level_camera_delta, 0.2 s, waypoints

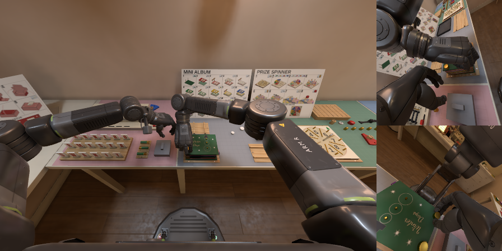R -2 524 318, 1 100 0, 7 0 -100, 14, tips 14 31 125, 24 61 126, 6 60 126, -10 40 66, -21 39 60. L -101 488 378, 0 100 0, -87 0 -50, 28, tips 15 -25 125, 24 -68 125, 6 -68 126, -10 -40 66, -21 -39 59. Base. Head 0 47. Camera 603, 0 75 66, 100 0 0

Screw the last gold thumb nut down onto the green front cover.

R501501501501605500486t502519494i499490497m500493496r500500497l500500498 L500500500500500500501t500500500i500500500m500500500r500500500l500500500 B500501500
